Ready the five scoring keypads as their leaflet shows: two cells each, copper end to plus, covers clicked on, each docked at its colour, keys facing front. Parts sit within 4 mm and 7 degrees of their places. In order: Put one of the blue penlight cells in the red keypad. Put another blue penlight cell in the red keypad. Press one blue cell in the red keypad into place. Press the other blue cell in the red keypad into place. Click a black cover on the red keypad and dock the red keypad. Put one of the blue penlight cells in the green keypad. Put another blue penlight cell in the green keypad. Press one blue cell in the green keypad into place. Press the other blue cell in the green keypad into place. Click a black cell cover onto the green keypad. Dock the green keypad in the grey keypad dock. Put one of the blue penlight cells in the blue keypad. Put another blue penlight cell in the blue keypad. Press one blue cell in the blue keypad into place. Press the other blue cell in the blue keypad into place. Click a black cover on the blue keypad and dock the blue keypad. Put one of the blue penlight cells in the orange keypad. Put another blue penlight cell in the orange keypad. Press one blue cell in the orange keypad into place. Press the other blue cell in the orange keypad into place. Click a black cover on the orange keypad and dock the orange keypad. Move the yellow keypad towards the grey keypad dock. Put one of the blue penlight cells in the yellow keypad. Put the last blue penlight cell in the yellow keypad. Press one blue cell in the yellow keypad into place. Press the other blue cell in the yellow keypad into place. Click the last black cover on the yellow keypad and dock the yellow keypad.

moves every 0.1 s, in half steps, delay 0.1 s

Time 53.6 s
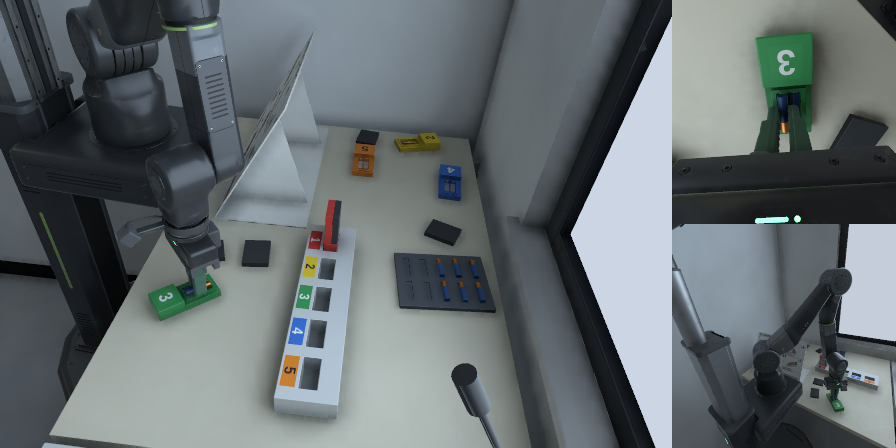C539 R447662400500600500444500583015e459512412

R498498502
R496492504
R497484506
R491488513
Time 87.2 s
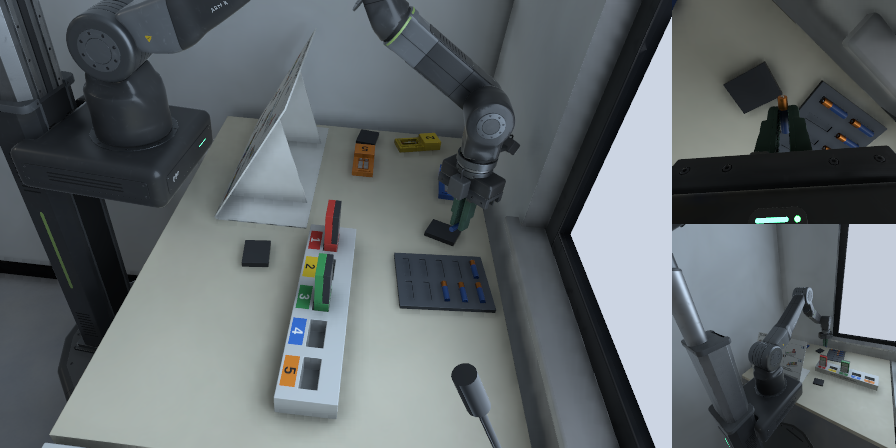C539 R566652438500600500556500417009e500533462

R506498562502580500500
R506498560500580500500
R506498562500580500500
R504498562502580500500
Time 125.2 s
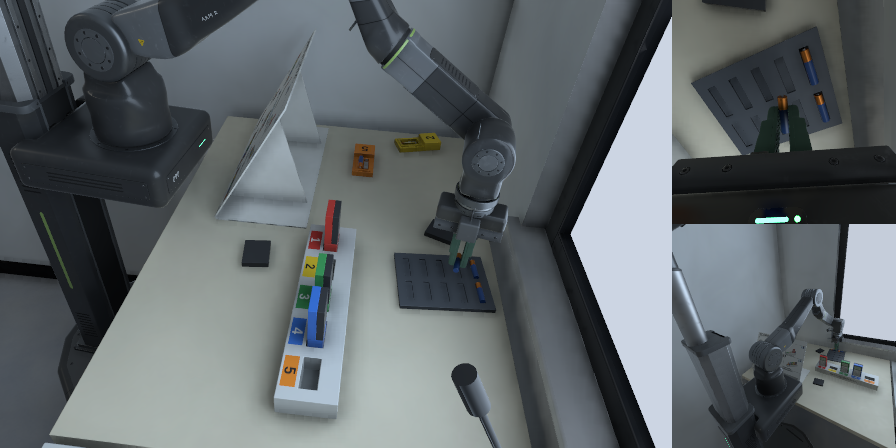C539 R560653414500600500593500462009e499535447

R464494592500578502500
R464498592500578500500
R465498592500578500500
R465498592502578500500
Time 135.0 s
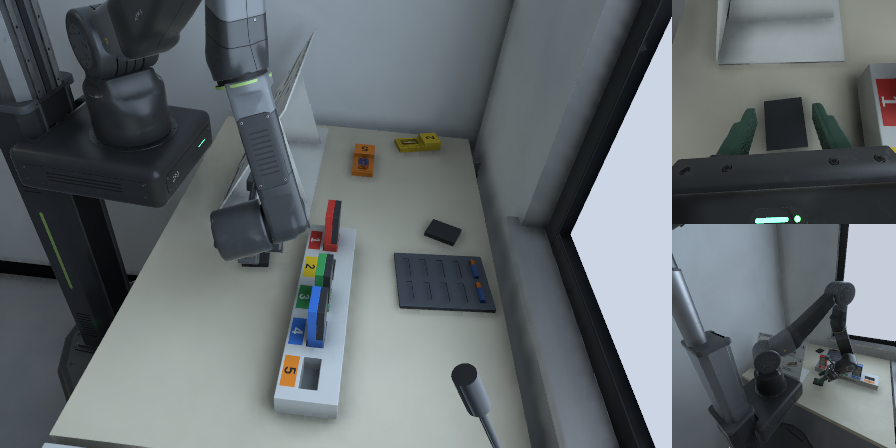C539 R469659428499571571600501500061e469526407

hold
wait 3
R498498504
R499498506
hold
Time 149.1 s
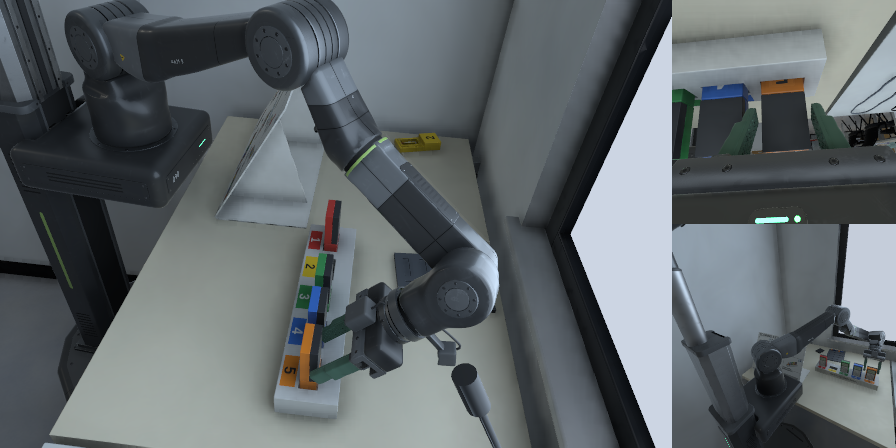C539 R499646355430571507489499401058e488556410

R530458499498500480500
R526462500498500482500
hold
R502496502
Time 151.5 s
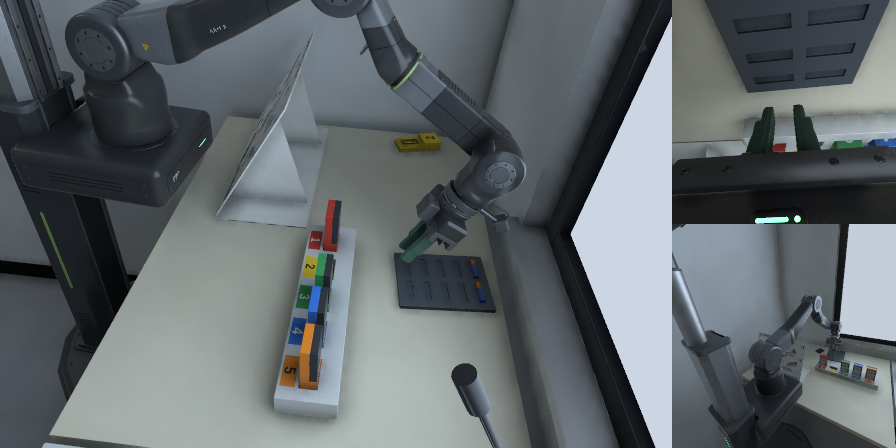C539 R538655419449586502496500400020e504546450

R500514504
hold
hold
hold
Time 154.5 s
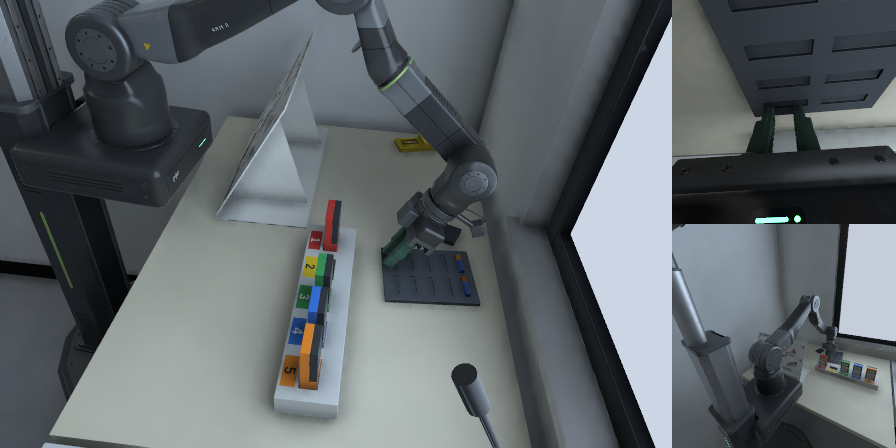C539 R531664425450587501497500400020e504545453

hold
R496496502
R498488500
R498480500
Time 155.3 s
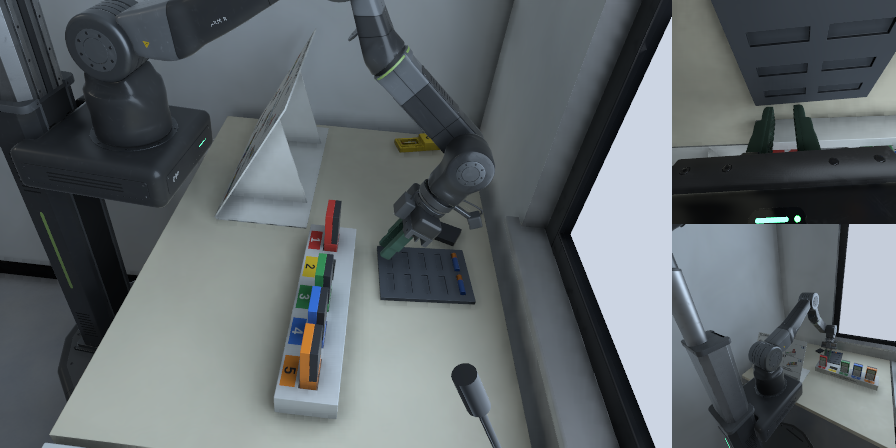C539 R529659425450587501497500400020e503540453

hold
hold
R501482508502498496540
R504466518501498492540
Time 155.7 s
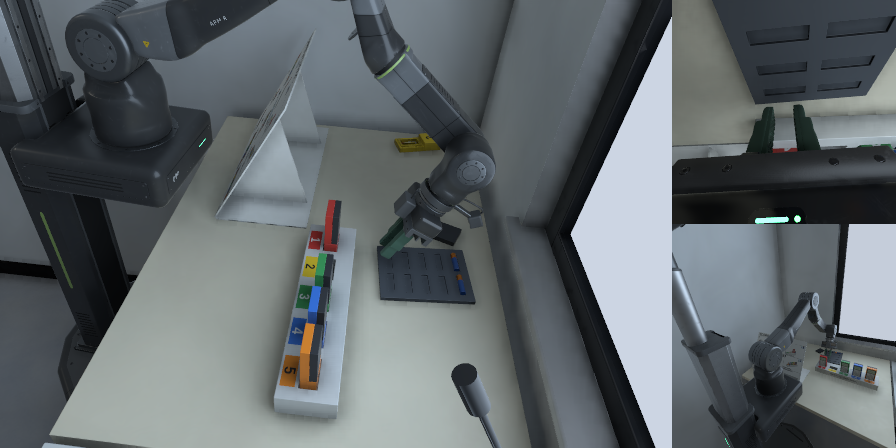C539 R529659425450586501497500400020e503540453

R508460541501498488540
R514466565503496486529
R523476594502494482500
R527488614504494480500
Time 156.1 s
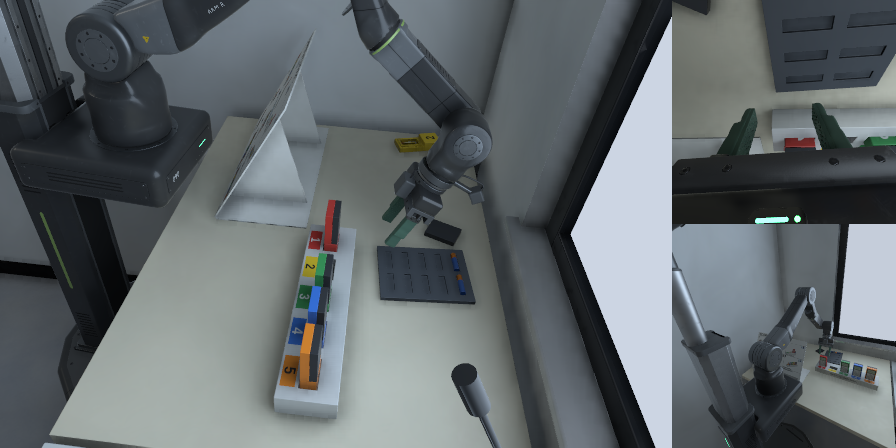C539 R531652433457590502499501400060e499531459

R528496624504494478500
R528498622504496478500
R528500622504496478500
R530500622502494478500
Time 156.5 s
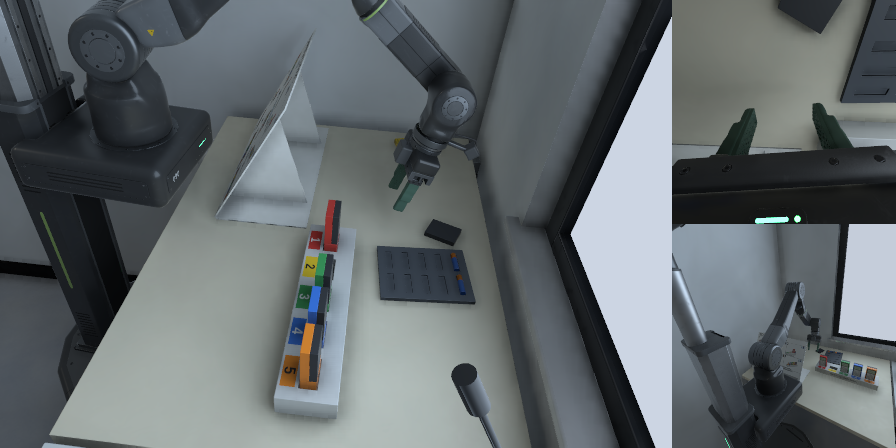C539 R538651459472596502504503400062e496524474

R530500624502494478500
R528498622502494478500
R527498620504494478500
R530498622504494478500
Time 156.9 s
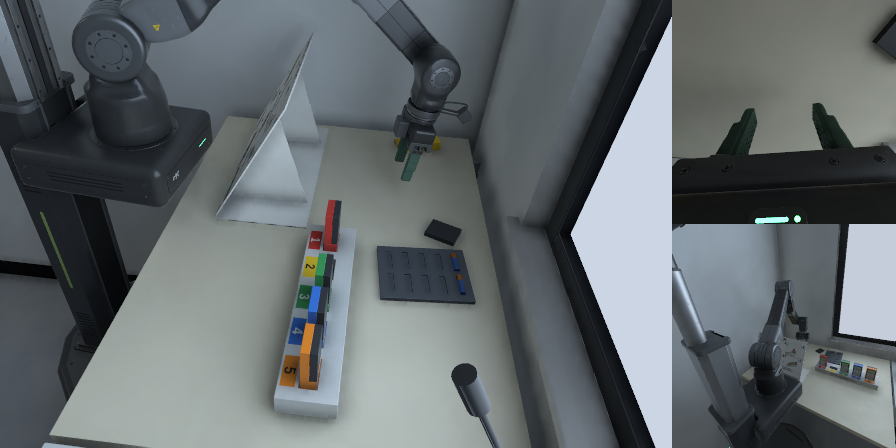C539 R544651485487599502509503400062e493521490

R530500622502494478500
R527500620502494478500
R527500614502494478500
R526502606500494478500
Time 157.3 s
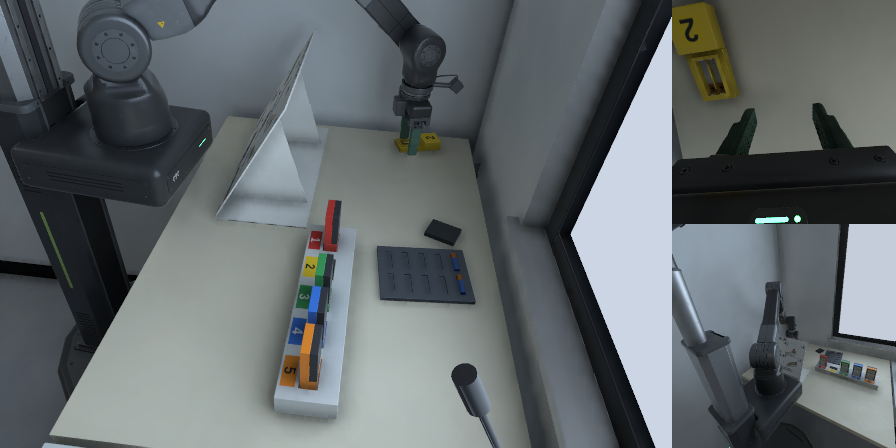C539 R551651511503600503514502401062e489521505

R520510586500496480500
R514520565500496484500
R510524537501496488500
R505522516501498492500
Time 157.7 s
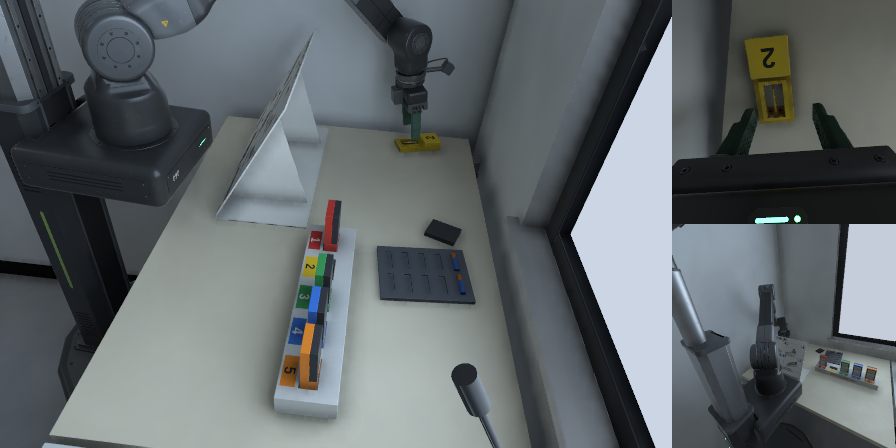C539 R555654531517599503518500402062e487525516

R498514504
hold
hold
hold
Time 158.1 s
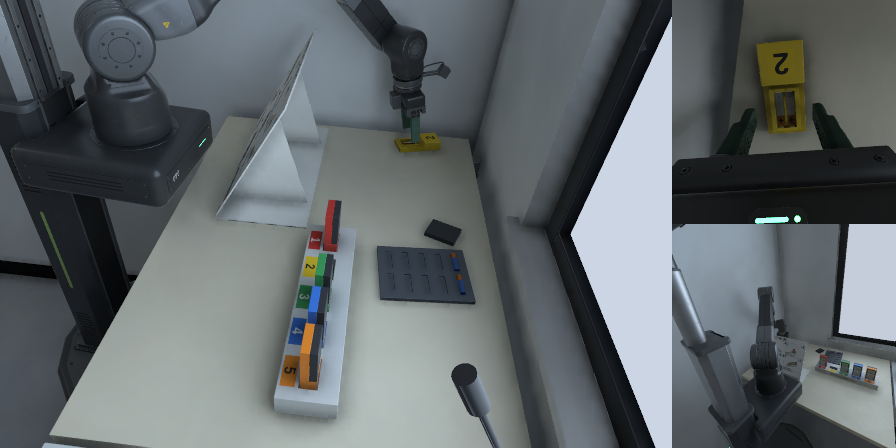C539 R556657533520598504518500402062e487528519

hold
hold
R500498496
hold
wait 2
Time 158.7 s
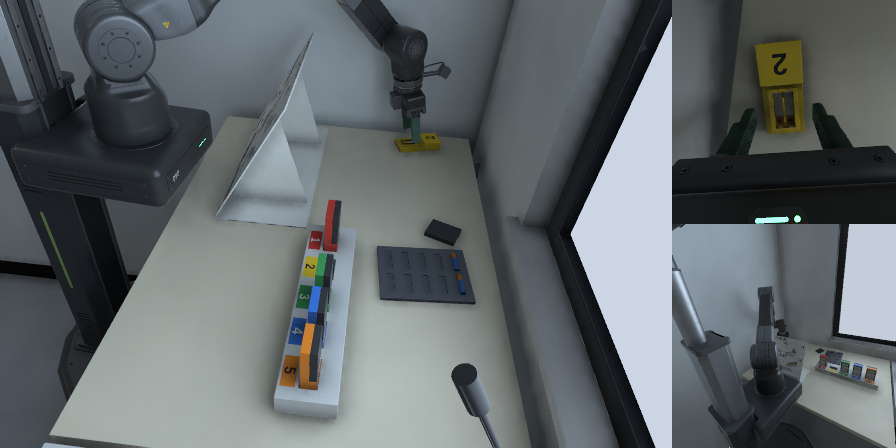C539 R556657533520598504518500402062e487528518

R498508498
R496518498
R496524498
R498526498
R498524498
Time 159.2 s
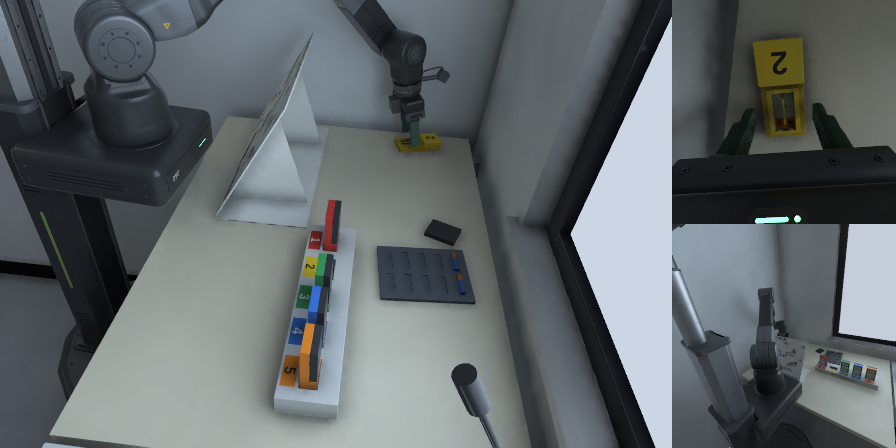C539 R556661533520598504518500402062e489530519

R498518498
R498510498
hold
hold
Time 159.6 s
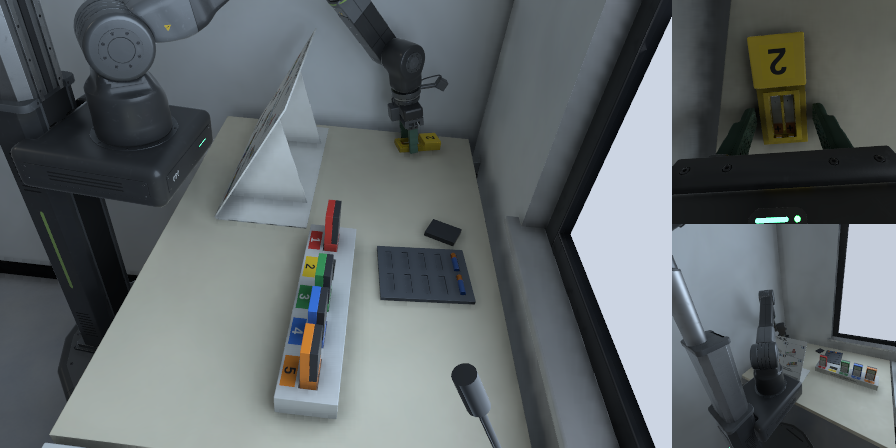C539 R556665533520598504518500402062e490533520

hold
R498498498500500500460
R498498500500500500460
R498498500500500500460
hold
R498498498500500498460
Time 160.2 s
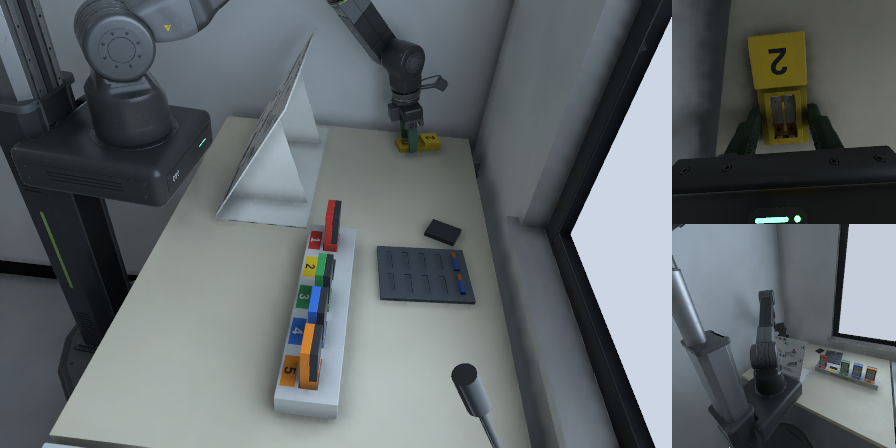C539 R556665533520598503518500402050e490533520

R498498498500500498490
R498492498500500500490
R498480498500500500490
R498470498
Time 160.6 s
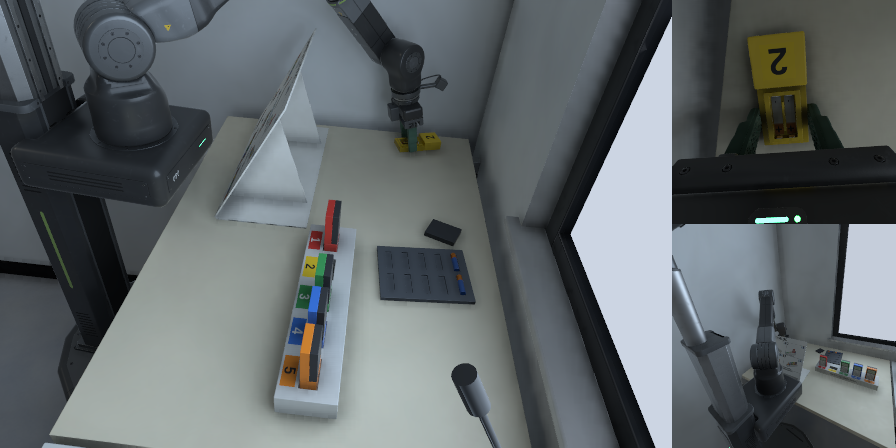C539 R556664533520598503518500402050e490533520

R498468498
R500476500
R500488500
R498496498
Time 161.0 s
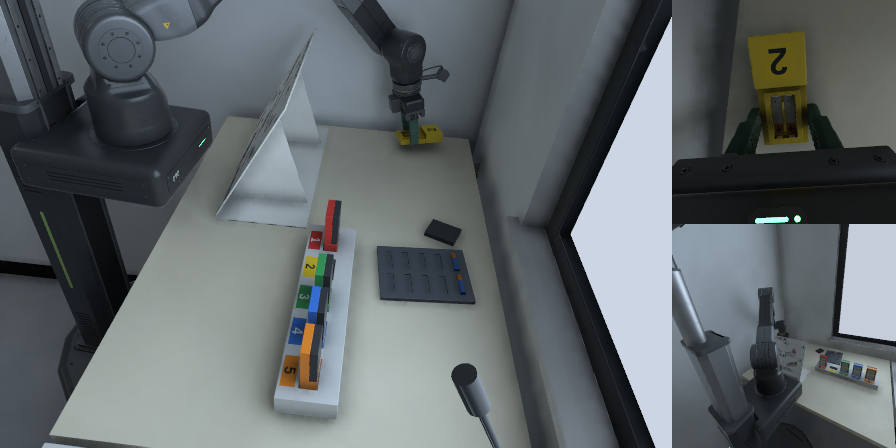C539 R556659533521598503518499402050e488529519

hold
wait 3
R497484490502512502500
R494472478502524504500
R488470457503538506500
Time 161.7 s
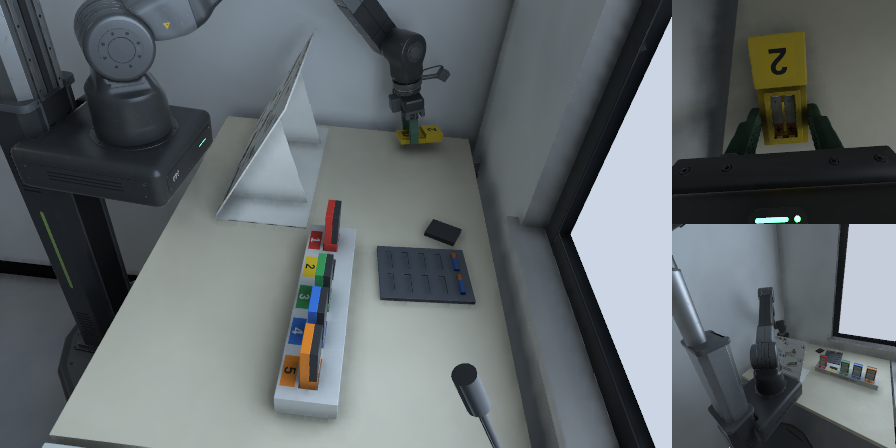C539 R556658532520598503515500401050e488528518

R480480434503548506500
R475490410503558506500
R472496394503566506500
R471498388501570506500
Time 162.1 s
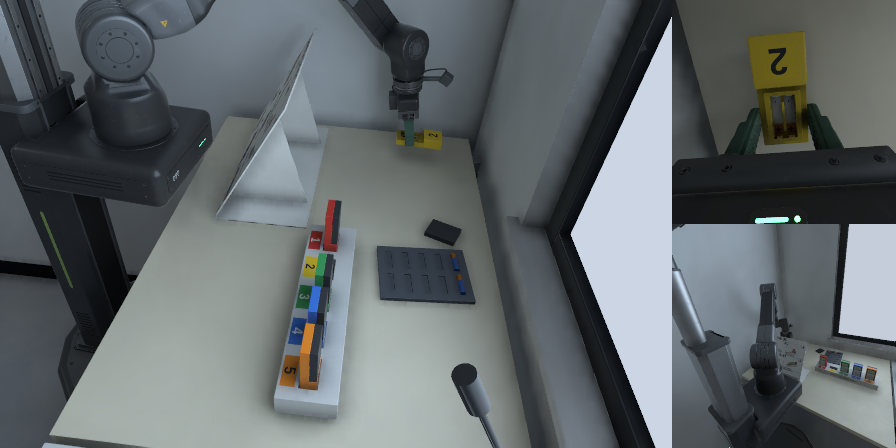C539 R553654519516599499481502402050e487523512

R471498388499570506500
R469498388498570504500
R469498386498570502500
R471498386496570500500
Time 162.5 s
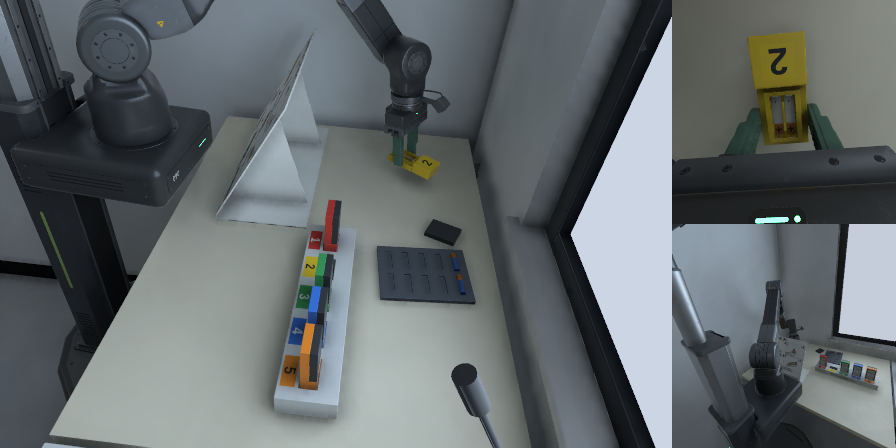C539 R547654495510599492434501425050e489519500

R471500388494570501500
R472506396494568501500
R473514404494566499500
R479526424492558497500
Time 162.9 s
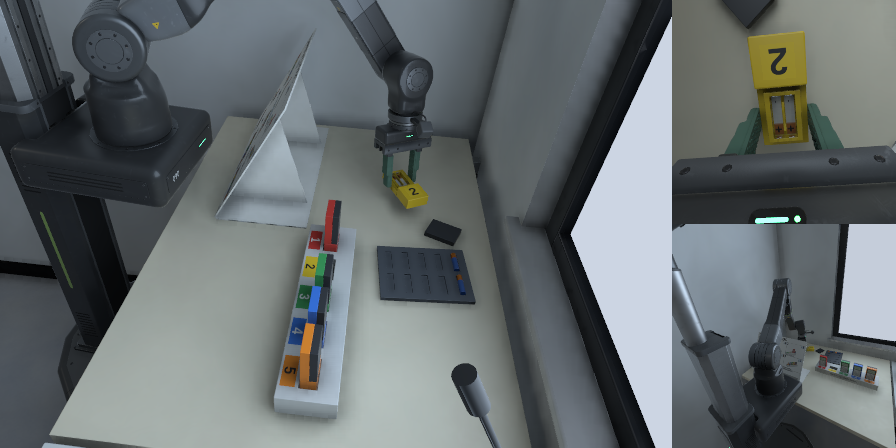C539 R541655472503599486406499467050e491518488

R485534447494546497500
R491532471496534498500
R495526486496524498500
R498518496
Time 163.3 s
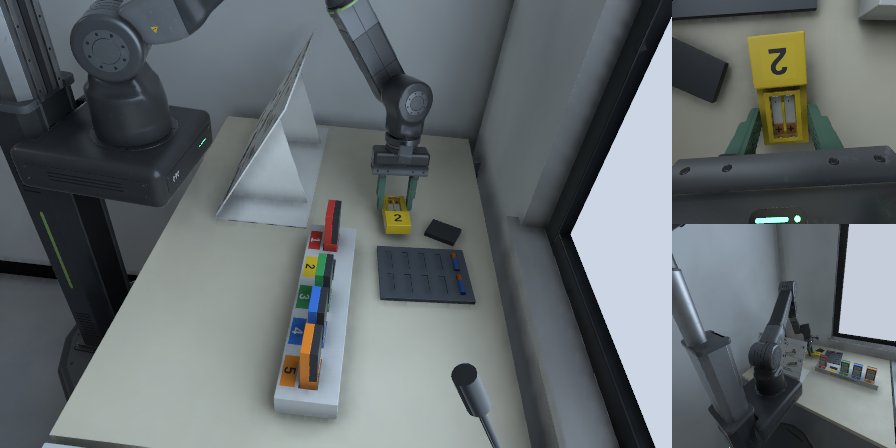C539 R538661459499598482400499502050e495523482

R498514500
R498508500
R498504500
hold
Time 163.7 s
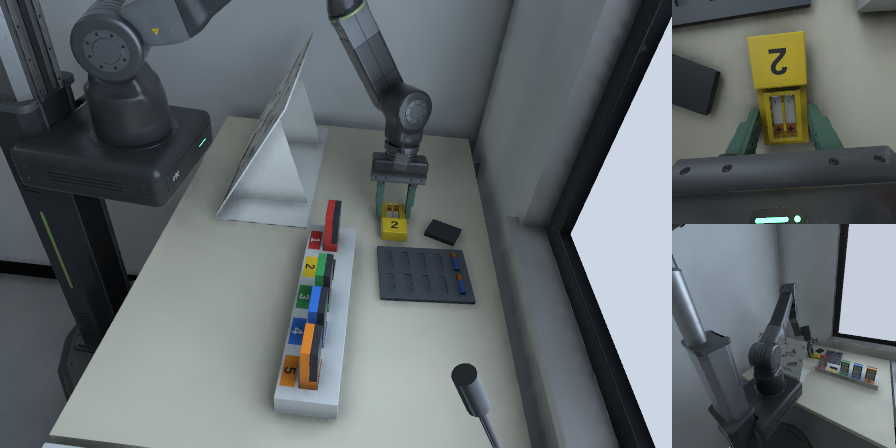C539 R538665459499598480400500507050e497526482

R498500500
hold
hold
R498500500502502500512
hold
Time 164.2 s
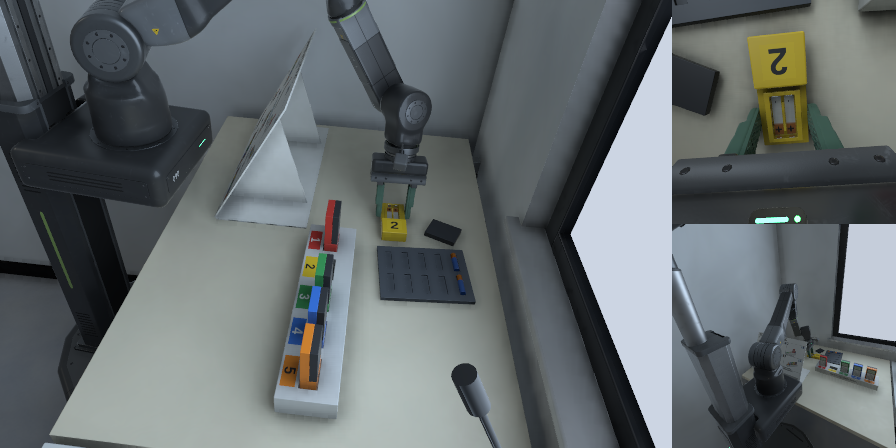C539 R538665459498598480400500507050e497526482

R498500498500500500500
hold
hold
hold
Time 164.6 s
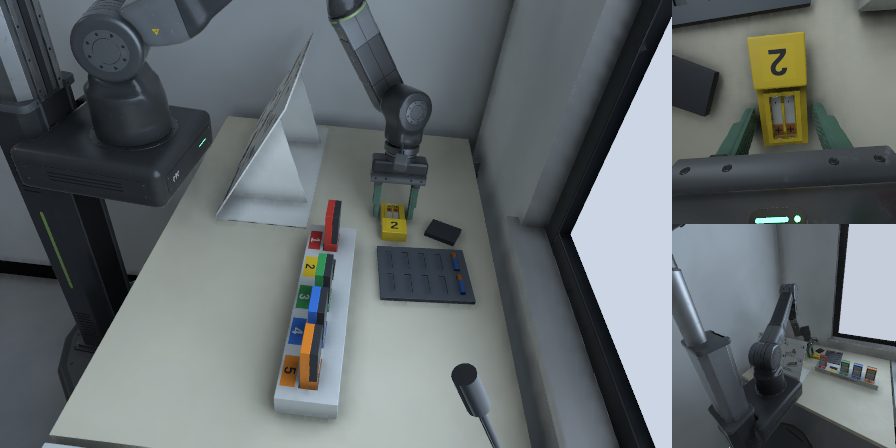C539 R538665459498598480400500508062e497526482

R498492500
R498478500
R498464500
R498456500
R498464500
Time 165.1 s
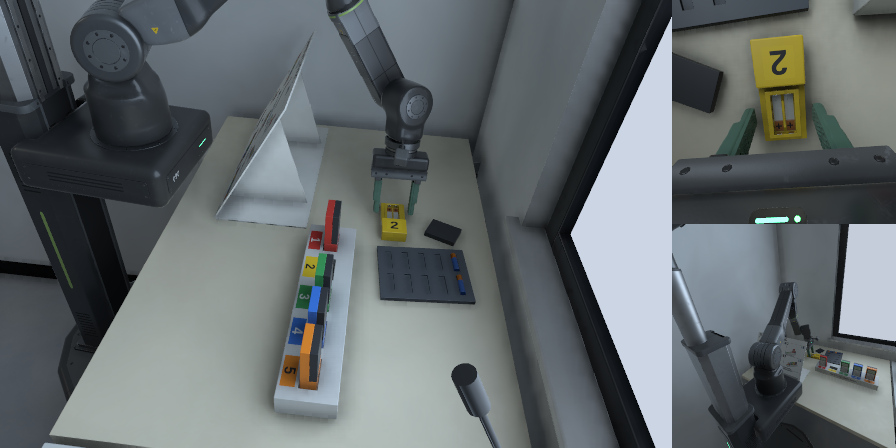C539 R538661459498598480400500507062e495523482

R498480500
hold
hold
hold
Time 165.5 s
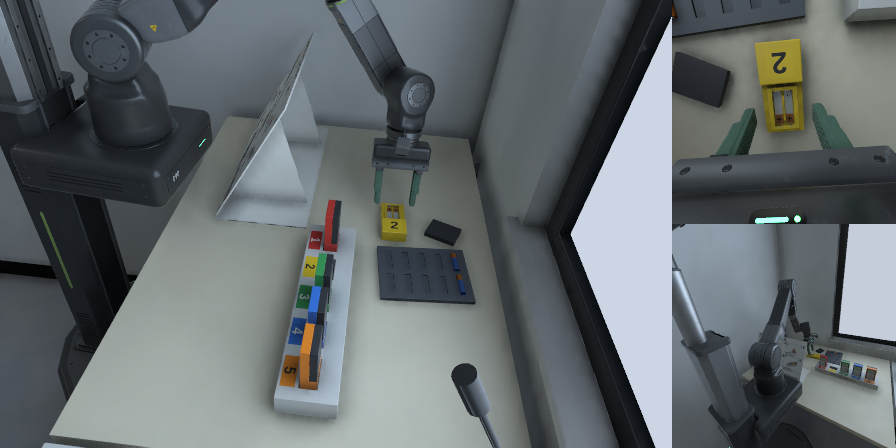C539 R538657459498598480400500508062e493520482

hold
R503486494502500500460
R509474485504500500460
R521472468506498499460
R534480453508498499500
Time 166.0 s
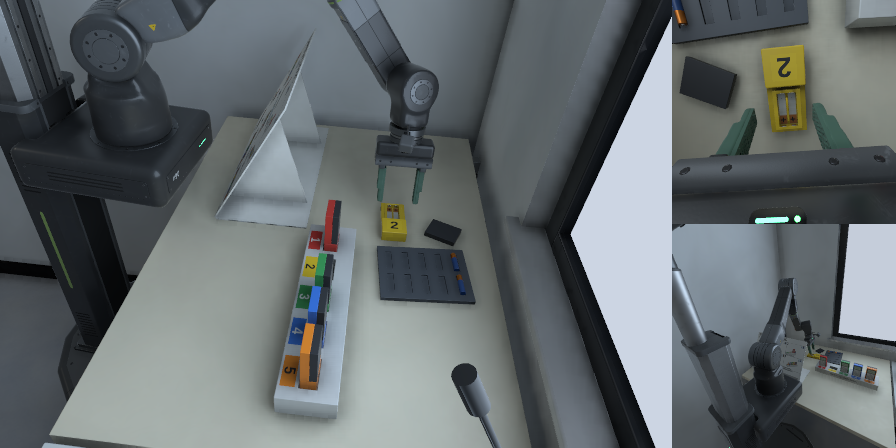C539 R539653457498598482400500507052e492518481

R546490435510498499479
R555496424510498499500
R559500418510498499500
R559502420510498499500
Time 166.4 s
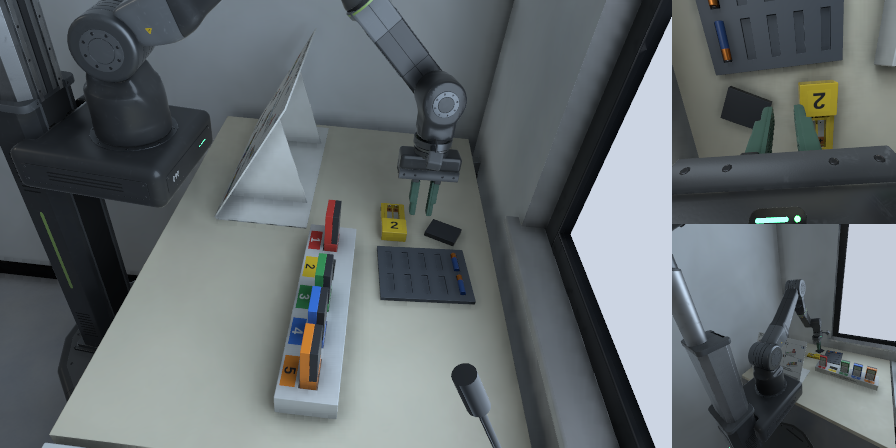C539 R550652443499599489400500506021e494521470

R555506424510498499500
R550512431510496499500
R537524446508498499500
R527532463506498497500
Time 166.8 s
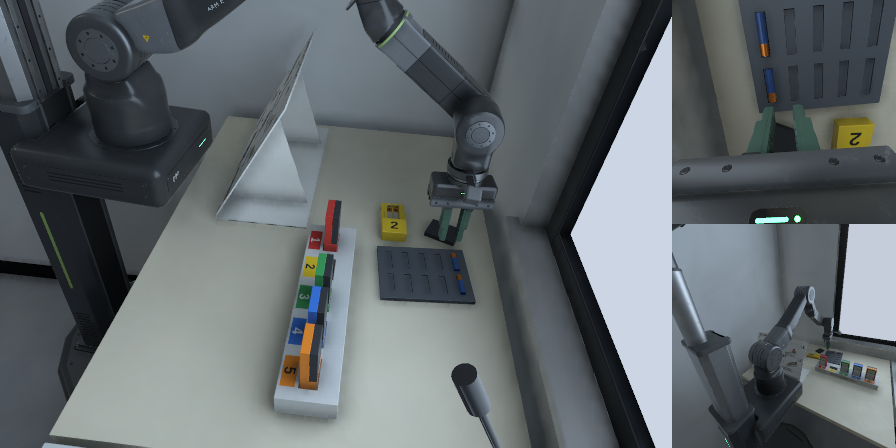C539 R562654427499600497400499504020e499531458

R514530481506498497500
R505522491
R500510498
hold
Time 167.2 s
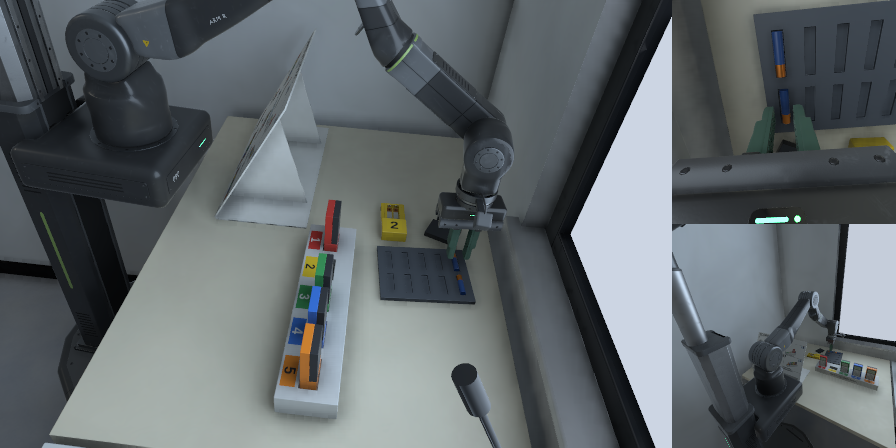C539 R564660423500600500400500503020e502539453

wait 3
R498500502
R498500504
hold
hold
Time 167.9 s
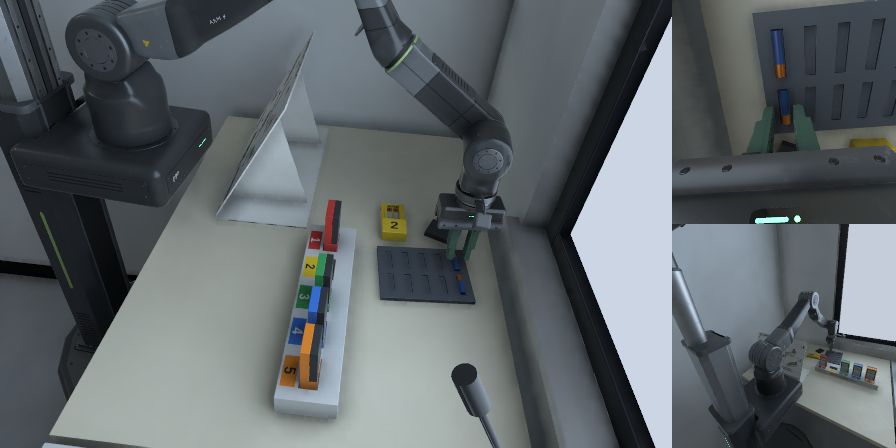C539 R564660424500600500400500503020e502539453

hold
R496506500
R496516498
R496518498
R498514500
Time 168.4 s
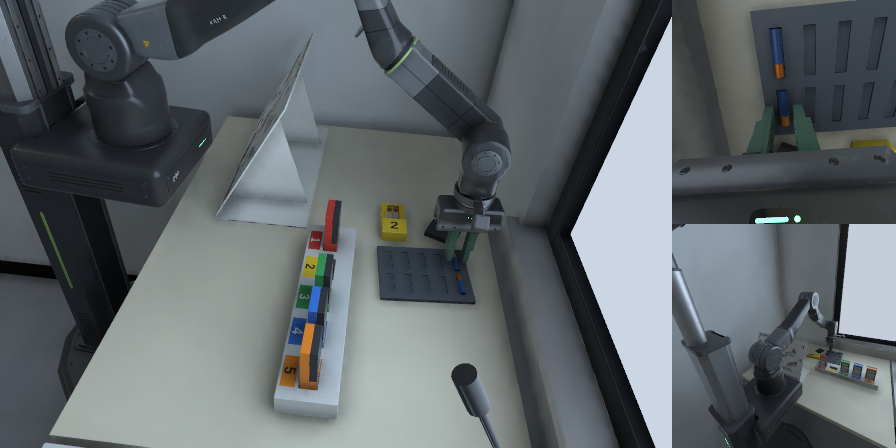C539 R564662424500600500400500503020e503540453

hold
R498502502
hold
hold
R498498500500500500480
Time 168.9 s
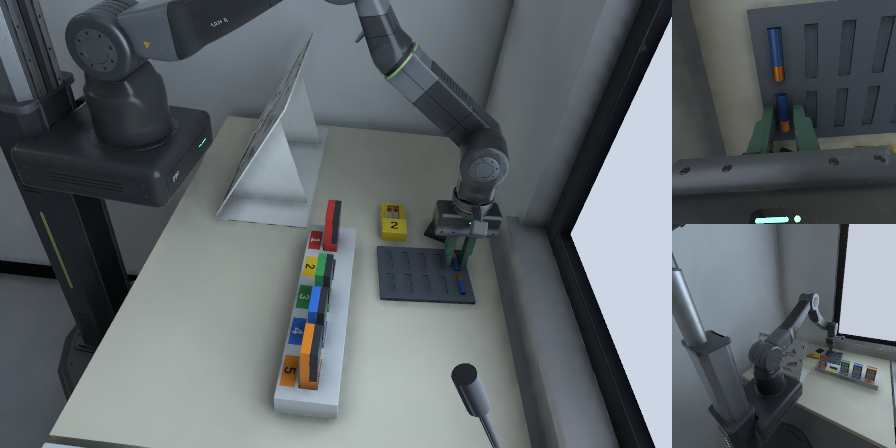C539 R564664424500600500400500503020e503542453

hold
hold
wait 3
R498498500
R498488500
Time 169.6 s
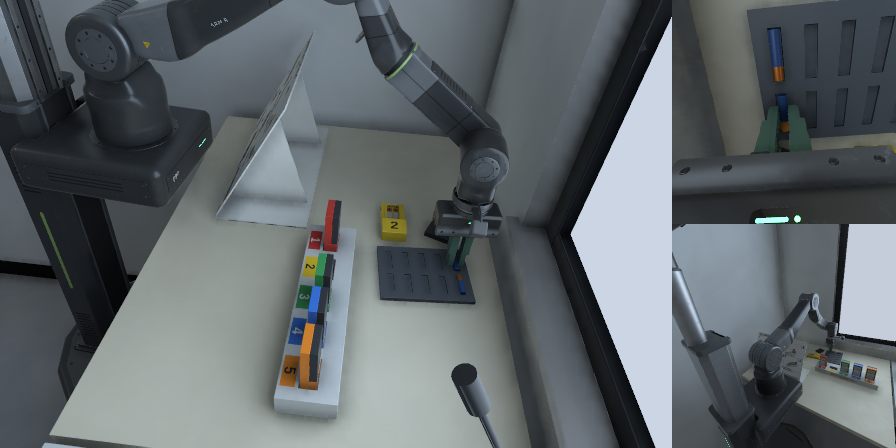C539 R564664424500600500400500503009e503542453

R496474502
R491458511
R482450524500502500500
R462454548
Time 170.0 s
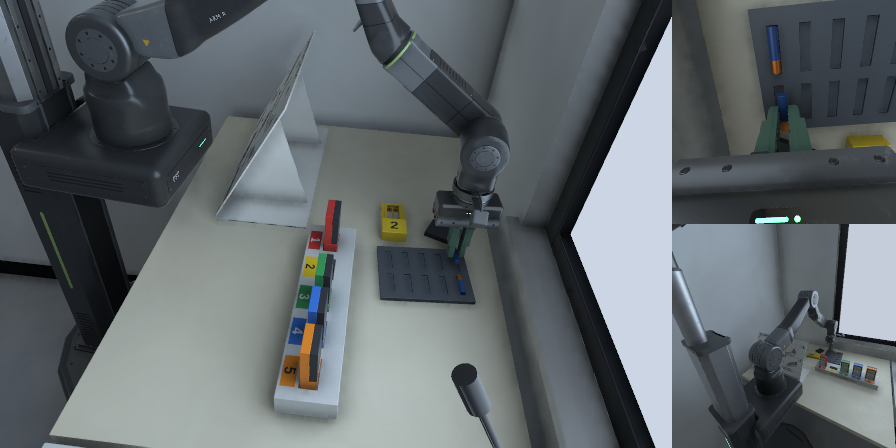C539 R563658425500600500400500503009e502538454

R444466570
R434480585500502500500
R428490593500504502500
R428498591
